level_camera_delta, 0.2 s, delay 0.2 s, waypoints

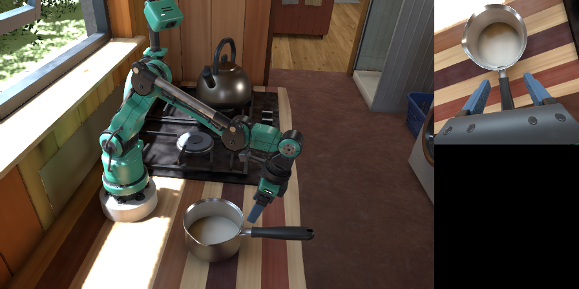R 89 505 517, -28 96 8, 28 0 96, 56. Camera 1529, 1 56 83, 100 -1 0

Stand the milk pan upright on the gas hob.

R503520487500499500500
